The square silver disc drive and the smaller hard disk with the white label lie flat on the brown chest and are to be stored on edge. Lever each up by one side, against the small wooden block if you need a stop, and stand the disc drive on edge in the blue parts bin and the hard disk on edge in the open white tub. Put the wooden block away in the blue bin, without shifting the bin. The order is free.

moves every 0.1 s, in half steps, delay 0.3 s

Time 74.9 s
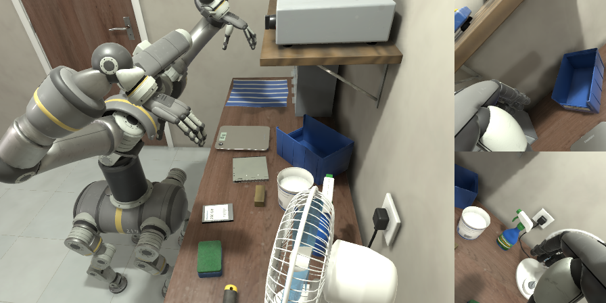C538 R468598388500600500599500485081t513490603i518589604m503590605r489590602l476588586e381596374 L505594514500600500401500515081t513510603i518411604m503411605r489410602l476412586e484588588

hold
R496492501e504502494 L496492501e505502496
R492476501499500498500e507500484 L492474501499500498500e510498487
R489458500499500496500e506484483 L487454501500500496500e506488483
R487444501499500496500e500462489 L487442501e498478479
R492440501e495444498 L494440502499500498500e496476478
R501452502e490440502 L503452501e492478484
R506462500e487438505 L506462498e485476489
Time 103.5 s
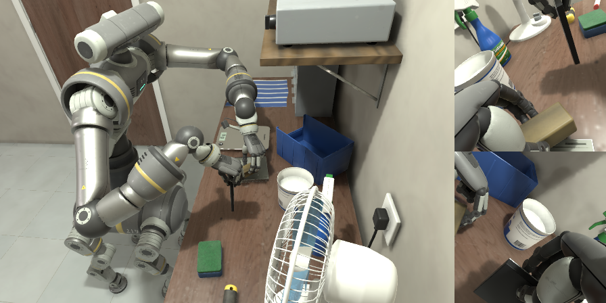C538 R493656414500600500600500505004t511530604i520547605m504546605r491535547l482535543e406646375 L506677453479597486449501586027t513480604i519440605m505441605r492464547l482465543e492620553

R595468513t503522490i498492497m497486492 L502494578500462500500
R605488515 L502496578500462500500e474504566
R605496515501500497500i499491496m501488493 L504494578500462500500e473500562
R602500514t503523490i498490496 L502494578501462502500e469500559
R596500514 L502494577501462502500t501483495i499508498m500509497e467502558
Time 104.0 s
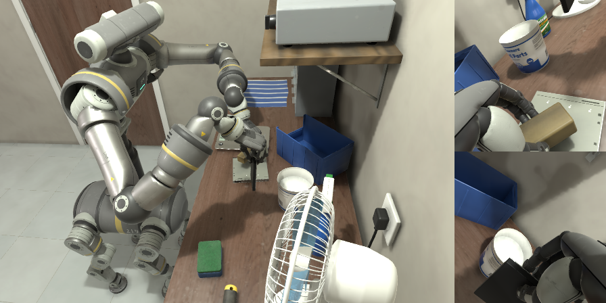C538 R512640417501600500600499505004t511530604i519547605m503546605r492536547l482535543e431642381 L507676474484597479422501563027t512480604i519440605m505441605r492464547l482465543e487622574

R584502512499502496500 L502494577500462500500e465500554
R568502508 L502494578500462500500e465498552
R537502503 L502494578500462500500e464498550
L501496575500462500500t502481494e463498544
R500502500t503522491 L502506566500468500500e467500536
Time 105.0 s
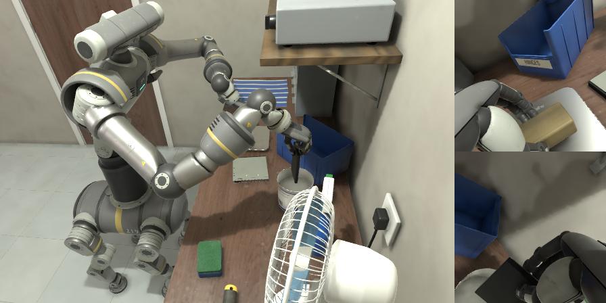C538 R540640421503600500600497504004t512530604i519547605m503546605r492536547l482535543e453638396 L508676512499596473400500502027t513480604i520440605m506441605r492464547l482465543e469622601

Rt502520491i499491496m501489494
R500506500t502519492 Lt502481495i499509498m499510497
R500534500t502518493i499492497
R501566502 Lt502482495i499508498m499509497
R500590500t502518493i498494498
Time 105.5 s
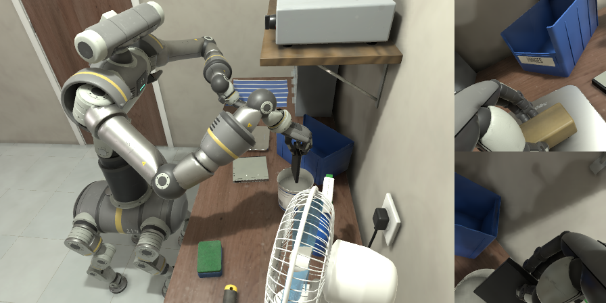C538 R540640421503600500600497504004t512530604i520547605m505546605r492536547l482535543e453638396 L508676512500597474400500502027t513480604i519440605m506441605r492464547l482465543e469622602

R500594500t501517493m498490494 Lt501483495
R500586500m498490495 Li500508498
R501570502t502516494 Lt501482495
R500554500t502518493i499492497 Lt502481494i500509498m500510496
R500538500t502519492m499489494 Lt502480494
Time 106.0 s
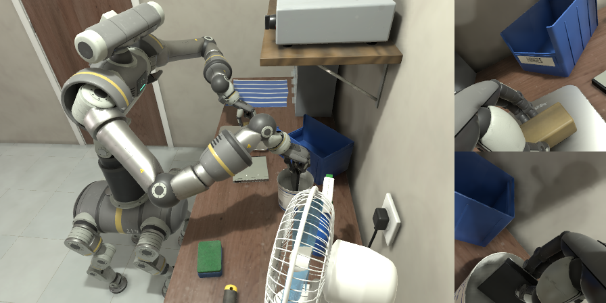C538 R541660421503600500600497504004t512530604i519547605m506546605r492536547l482535543e448646396 L508676512500597474400500502027t513480604i519440605m505441605r492464547l482465543e469622602

R500518500 Li499509498
hold
Ri498491496
Rt503520491m502488493
Rt502516494i499493497m502490495
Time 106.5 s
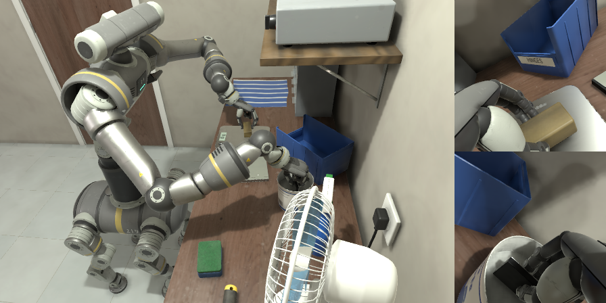C538 R541671421503600500600497504004t511530604i520547605m503546605r492536547l482535543e445651397 L508676512500597474400500502027t513480604i520440605m506441605r492464547l482465543e469622602

R500502500t501506499i500498500m500497499
Rt499500500i500501500m497500500
Ri500501500m498501500
Rt500500499i500501500m499501500
Rt500500499i500502500m499501500
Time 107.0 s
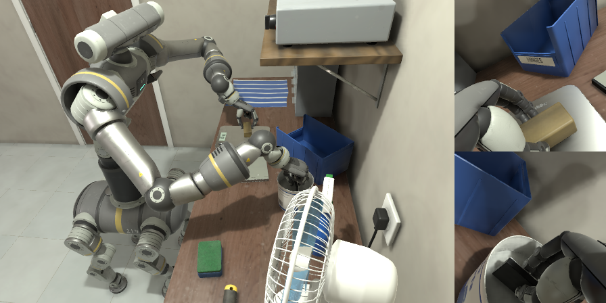C538 R541671421503600500600497504005t512529604i520547605m504546605r492536547l482535543e445651397 L508676512500597474400500502027t513480604i520440605m506441605r492464547l482465543e469622602

Rt500497500i500504500m499503500
Rt500493500i500508500m499509499r500499502l500500501
Rt501491500i500509500m501511499r500498503l500499503
Rt501494500m502508500r500498506l501498504
Ri500504500r500500504l501499504
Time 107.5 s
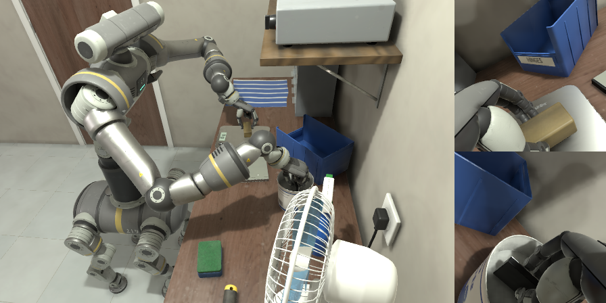C538 R541671421503600500600497504011t511527604i520551605m502549605r492536547l482535543e445651397 L508676512500597474400500502027t513480604i520440605m506441605r492464547l482465543e469622602

Rt501499501m502501501r500500502l500500503
Rr500500502l500500502
Rm501500500
Rl500500501
Rr500500502l500500501
hold
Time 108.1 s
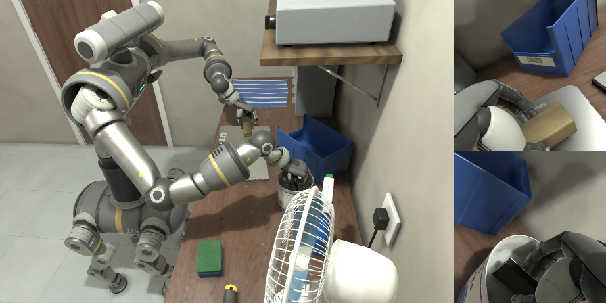C538 R541671421503600500600497504028t513519605i520559605m505559606r492534553l482533548e445651397 L508676512500597474400500502027t513480604i520440605m506441605r492464547l482465543e469622602

R500496500t500499500i500502500m500502500
R500468500t500495500i500505500m500505500
R497438503500496500500t500492500i500508500m500509500
R489436517501486502500t500490500i500510500m500510500
R482454531500474504500t500489500i500511500m500511500
R477478541498468507500t500488500i500511500m500511500
R474498544498466507500t500490500i500509500m500509500
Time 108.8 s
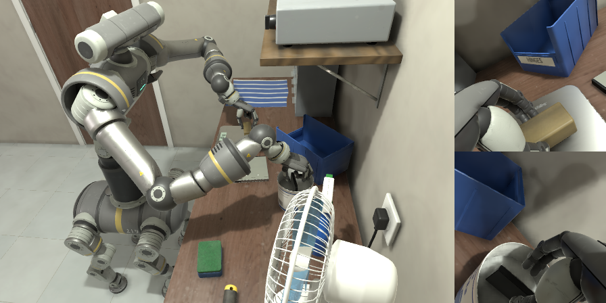C538 R540664421503600500600497505036t513515605i520564605m505564605r492534556l482533549e446649397 L508676512500597474400500502027t513480604i520440605m506441605r492464547l482465543e469622602

R474510544498464507500
R474514544498464507500
R474516544498464507500i500501500m500501500
R474516544497466508500
R474516544496466506500
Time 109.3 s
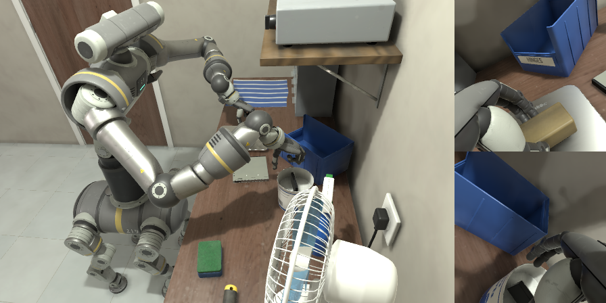C538 R534659432498600499594503533066t513500605i520579605m505578606r492534556l482533549e448647397 L508676512500597474400500502027t513480604i520440605m506441605r492464547l482465543e469622602

R474514544498466505500
R474516544496464506500
R474516544496464506500
R474516544495466504500
R474516544495466504500
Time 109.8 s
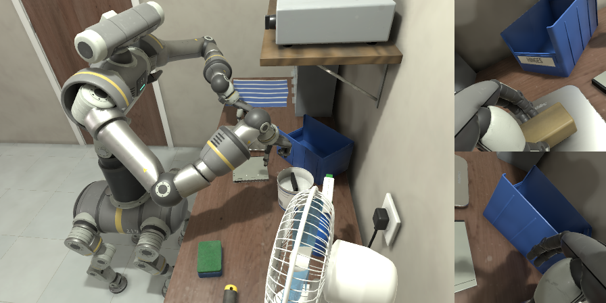C538 R527663443493600494578509561068t513499605i520579605m505579606r492534556l482533549e449648399 L508676512500597474400500502027t513480604i520440605m506441605r492464547l482465543e469622602

R474516544495464504500
R474516544495464504500
R473514547495466504500
R472514545493466503500
R472516545493464503500
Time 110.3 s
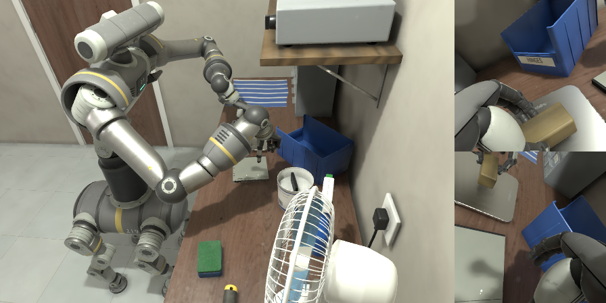C538 R520668455492599487553515583068t513499605i520579605m505579606r492534556l482533549e451649403 L508676512500597474400500502027t513480604i520440605m506441605r492464547l482465543e469622602

R474516544494466502500
R474518544494466502500
R474522542494466502500
R477532535494472502500
R484540525496480500500
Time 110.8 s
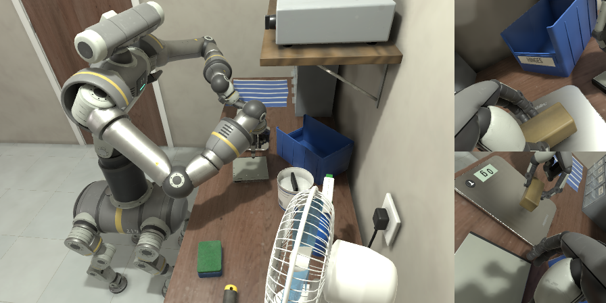C538 R513672467495598479524522595068t513499605i520579605m505579606r492534556l482533549e455650409 L508676512500597474400500502027t513480604i520440605m506441605r492464547l482465543e469622602

R492528514
R498510505500496500500
hold
hold
R500526500
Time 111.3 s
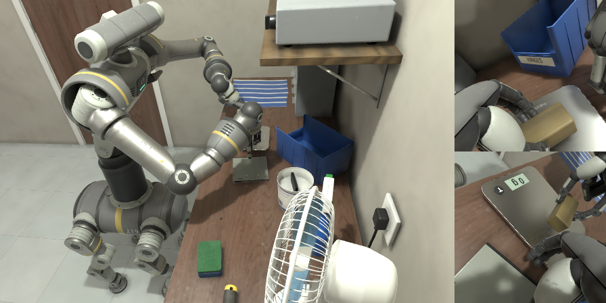C538 R508679475500597474502526597068t513499605i520579605m505579606r492534556l482533549e456653413 L508676512500597474400500502027t513480604i520440605m506441605r492464547l482465543e469622602

R497548493
R496542463
R498518434
R499504425
R498502434
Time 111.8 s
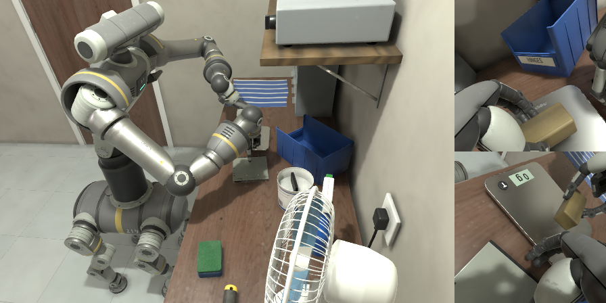C538 R508685475499597474501526597068t513499605i520579605m505579606r492534556l482533549e454655413 L508676512500597474400500502027t513480604i520440605m506441605r492464547l482465543e469622602

R499500449
R500496461500500500500
R499476475506500500500
R498458479515500501500
R500466472526500501500e480490469
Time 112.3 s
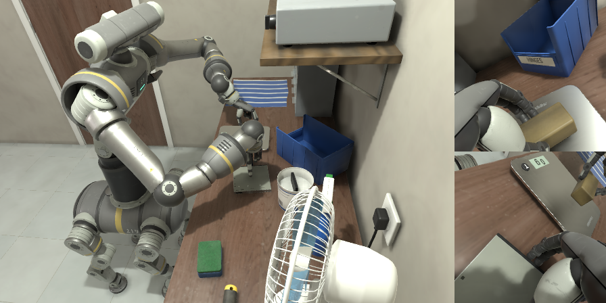C538 R507687458500597474501526597069t513499605i520580605m505580605r492534556l482533549e448654403 L508676512500597474400500502027t513480604i520440605m506441605r492464547l482465543e469622602

R499486460534500500500
R499496453538500498500
R499498453538500498500
R499498453537500501500
R499498453537500501500
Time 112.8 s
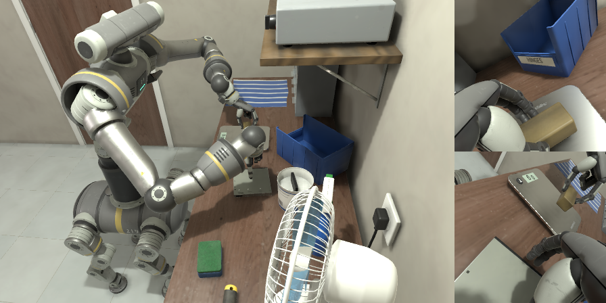C538 R507681451500600492501508600068t513499605i520580605m505580606r492534556l482533549e443652396 L508676512500597474400500502027t513480604i520440605m506441605r492464547l482465543e469622602

R500500455538500498500
R500500457534500500500
R500500472522500500500
hold
hold
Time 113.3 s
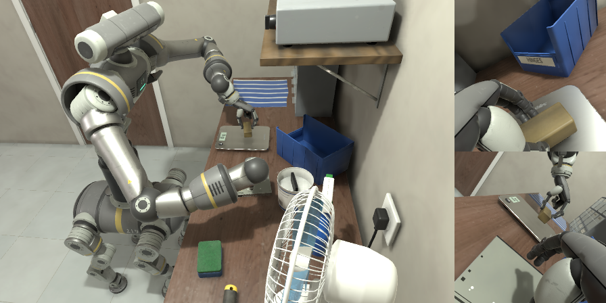C538 R507680439501596527501473596068t513499605i520580605m505580606r492534556l482533549e434655392 L508676512500597474400500502027t513480604i520440605m506441605r492464547l482465543e469622602

hold
L499500464500498500500
L497500426
L496500401e560522412
L496500394500498500500e561518402
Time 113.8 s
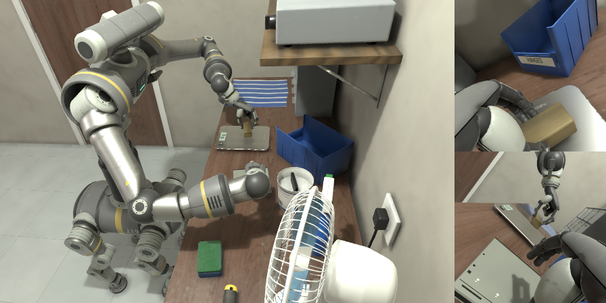C538 R507680436501593536501464593068t513499605i520580605m505580606r492534556l482533549e433656392 L508676512500597474400500502027t513480604i520440605m506441605r492464547l482465543e469622602

L496502394e554520395
L496510401500498500500e541524401
L497526426e522526425
L497538454e507526452
L498528479
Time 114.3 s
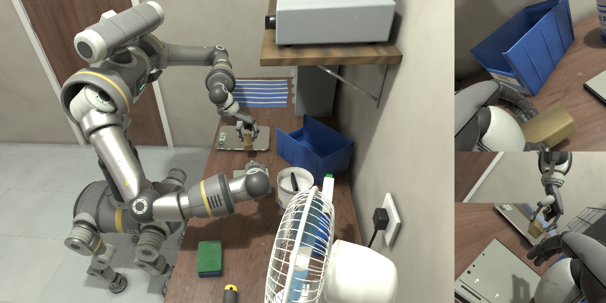C538 R507680436501593536501464593068t513499605i520580605m505580606r492534556l482533549e433656392 L507676488500597474400500500027t513480604i520440605m506441605r492464547l482465543e483628579

hold
L500502500
hold
Ri498493500m498494500
Ri498484500m498487500
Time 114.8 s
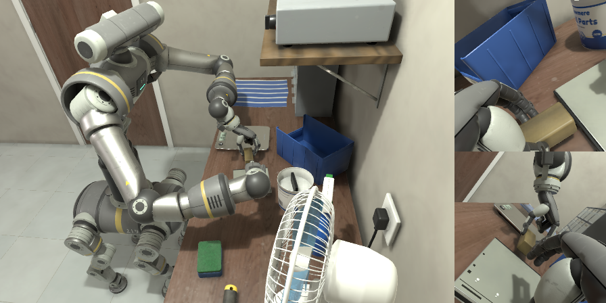C538 R507680436501593536501464593068t513499605i520580605m505580606r492534556l482533549e433656392 L507682476500597474400500500027t513480604i520440605m506441605r492464547l482465543e486633567

Ri500492502m497491503
Ri501491501m499490501 L500498500
Ri501491501m499489500
Ri500488500m500487499
Ri499489499m500488498
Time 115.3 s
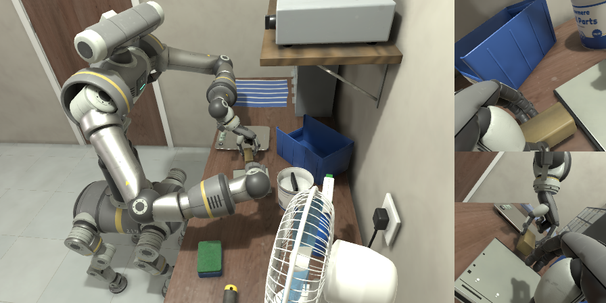C538 R507680436501593536501464593057t513499605i518568606m503570606r492534556l482533549e433656392 L507682476500597474400500500027t513480604i520440605m506441605r492464547l482465543e486633567

Ri499488499m501488498
Ri499488498m501488497
Ri499489498m501489497
Ri499492498
Ri499495498
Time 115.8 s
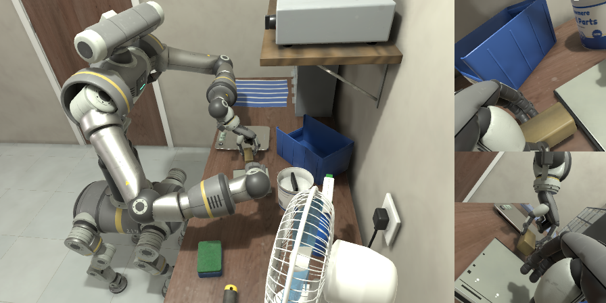C538 R507680436501593536501464593042t513499605i519554606m503553605r492534556l482533549e433656392 L507682476500597474400500500027t513480604i520440605m506441605r492464547l482465543e486633567

hold
R500504500 L500502500
R503518501500498500500 L500514500
R503532503500496500500 L499526498
R503532503 L500528496
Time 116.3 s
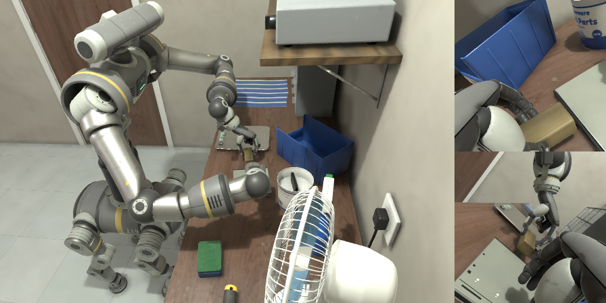C538 R507680436501593536501464593030t513499605i517542603m504542603r492534556l482533549e433656392 L507682476500597474400500500027t513480604i520440605m506441605r492464547l482465543e486633567

R501526502 L500522494
R500514500
R500506500 L499504498t502479494m499509498
hold
hold
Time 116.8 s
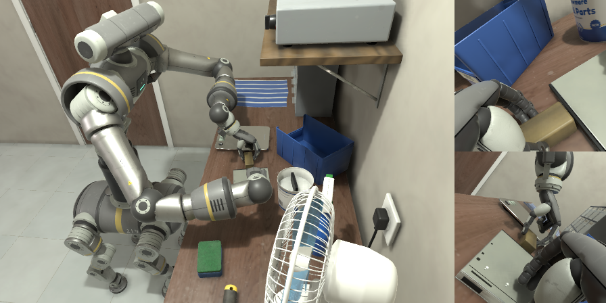C538 R507686437500593536500464593030t513499605i517541603m504542603r492534556l482533549e434658394 L507687475500597474400500500027t513480604i520440605m506441605r492464547l482465543e485636566

R500500506
R501500513
R500500517
R500500517
R499500515 Lt502481494
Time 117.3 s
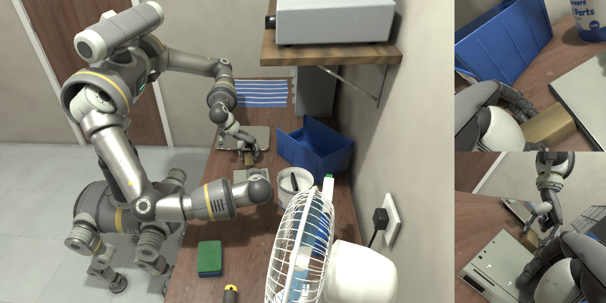C538 R507687438500593536500464593030t513499605i517541603m504542603r492534556l482533549e434658395 L507687475501597474400501500027t513480604i520440605m505441605r492464547l482465543e485636566

R501500513
hold
R500500506
Lt502480494
hold
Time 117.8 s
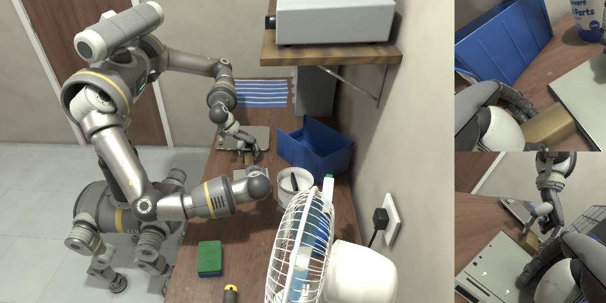C538 R507687441500594535500465594036t512494604i517541603m504542603r492534556l482533549e434659395 L507687475501597474400501500027t513480604i520440605m505441605r492464547l482465543e485636566

R501496502
R501492504498500501500
R501486504
R500480504496500500500
R500474506494500500500
R501468508491500499500
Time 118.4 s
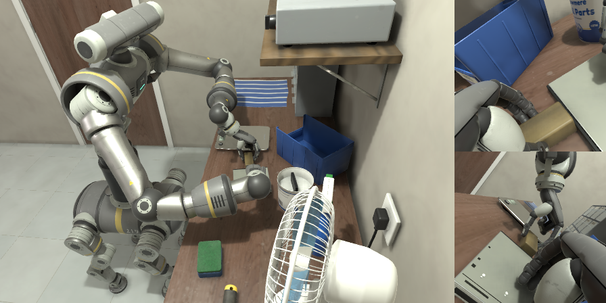C538 R507686441500594535500465594036t512493604i517541603m504542603r492534556l482533549e434658395 L507687475501597474400501500027t513480604i520440605m505441605r492464547l482465543e485636566

R501462513489498500500
R499458515487498501500
R502458521487500501500
R501458525487500501500
R499458530487500499500
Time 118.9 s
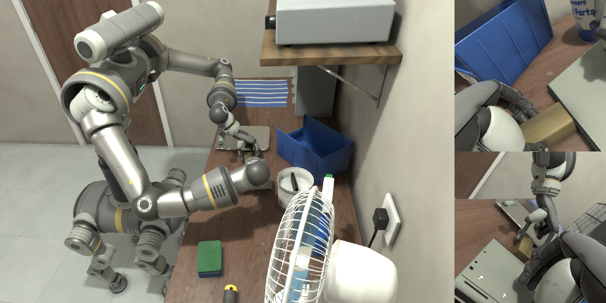C538 R507679442500596528500472596037t512493604i517541603m504542603r492534556l482533549e436656394 L507687475501597474400501500027t512480604i520440605m505440605r492464547l482465543e485636566

R499460537485500499500
R501464540485500499500
R501466542486500501500
R500472543487500501500
R501478542487500501500
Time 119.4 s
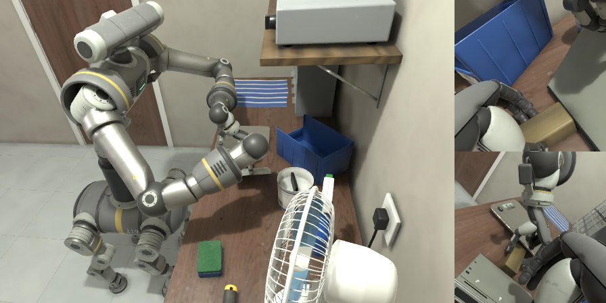C538 R507668449500599515500485599036t512493604i517541603m504542603r492534556l482533549e441651394 L507687475501597474400501500027t512480604i520440605m505440605r492464547l482465543e485636566

R501484542487500501500
R502488544487500501500
R500492545489500500500
R500494543489500500500
R501498540491500499500t500503500
